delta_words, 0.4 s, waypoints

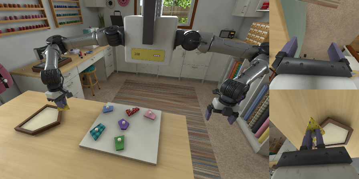R -407 460 565, 1 100 0, -30 0 -95, 14. L 424 460 463, 0 100 0, 97 0 -25, 94. Base. Camera 1398, 0 54 84, 100 -1 0

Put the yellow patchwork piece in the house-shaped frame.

R left 78 down 15 away 22 cw 17 close 5 L right 0 B500500500
